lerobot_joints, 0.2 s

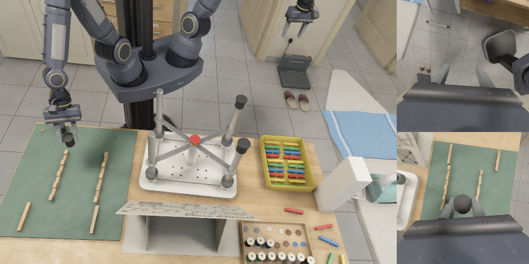R joints 64 3 5 127 34 14 -73, 290 -494 191, 44 -17 -88, -36 -93 1, 38. L joints 13 9 -23 77 -13 83 -63, 365 505 382, 0 0 -100, -46 -89 0, 65. Torso joints 581. Base. Camera 981 -544 1061, -44 43 -79, 57 81 13
{"right_j1.pos": 63.5, "right_j2.pos": 2.5, "right_j3.pos": 4.5, "right_j4.pos": 126.9, "right_j5.pos": 34.0, "right_j6.pos": 13.8, "right_j7.pos": -73.4, "right_grip.pos": 35, "left_j1.pos": 13.2, "left_j2.pos": 8.7, "left_j3.pos": -22.7, "left_j4.pos": 77.0, "left_j5.pos": -13.0, "left_j6.pos": 83.2, "left_j7.pos": -62.7, "left_grip.pos": 59, "t1.pos": 581.4, "forward.pos": 0.0, "left.pos": 0.0, "turn_left.pos": 0.0}

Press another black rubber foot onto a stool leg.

{"right_j1.pos": 55.3, "right_j2.pos": -1.0, "right_j3.pos": 6.5, "right_j4.pos": 125.6, "right_j5.pos": 7.9, "right_j6.pos": 16.7, "right_j7.pos": -40.9, "right_grip.pos": 33, "left_j1.pos": 13.2, "left_j2.pos": 8.7, "left_j3.pos": -22.7, "left_j4.pos": 76.9, "left_j5.pos": -12.9, "left_j6.pos": 83.2, "left_j7.pos": -62.8, "left_grip.pos": 59, "t1.pos": 581.5, "forward.pos": 0.0, "left.pos": 0.0, "turn_left.pos": 0.0}
